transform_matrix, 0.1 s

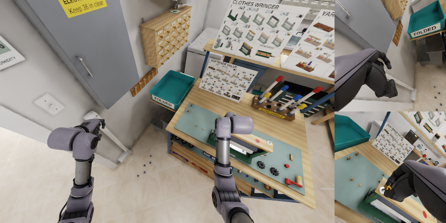R 552 -338 257, 3 -2 -100, 88 -47 4, 10, tips 14 31 125, 21 56 126, 5 57 126, -12 42 57, -28 40 52. L 487 357 290, 4 3 -100, -99 -14 -4, 17, tips 16 -24 108, 23 -69 110, 5 -44 74, -11 -40 66, -27 -38 60. Base. Head 0 55. Camera 232 0 852, 57 0 -82, 0 -100 0
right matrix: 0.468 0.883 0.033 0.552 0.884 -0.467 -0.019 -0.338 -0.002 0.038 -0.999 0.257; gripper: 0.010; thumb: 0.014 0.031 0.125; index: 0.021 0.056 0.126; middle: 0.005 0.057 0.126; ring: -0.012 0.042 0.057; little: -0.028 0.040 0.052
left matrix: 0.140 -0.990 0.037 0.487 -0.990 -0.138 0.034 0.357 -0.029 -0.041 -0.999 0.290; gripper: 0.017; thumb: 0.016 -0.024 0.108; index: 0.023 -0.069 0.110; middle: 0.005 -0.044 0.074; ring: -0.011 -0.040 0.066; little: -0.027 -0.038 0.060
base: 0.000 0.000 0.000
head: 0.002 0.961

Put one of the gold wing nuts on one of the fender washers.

right matrix: 0.467 0.884 0.035 0.552 0.884 -0.466 -0.017 -0.338 0.001 0.039 -0.999 0.256; gripper: 0.000; thumb: 0.015 0.039 0.123; index: 0.021 0.051 0.124; middle: 0.005 0.052 0.124; ring: -0.011 0.042 0.058; little: -0.028 0.039 0.053
left matrix: 0.139 -0.990 0.037 0.488 -0.990 -0.138 0.033 0.357 -0.028 -0.041 -0.999 0.290; gripper: 0.018; index: 0.023 -0.070 0.110; ring: -0.012 -0.040 0.065
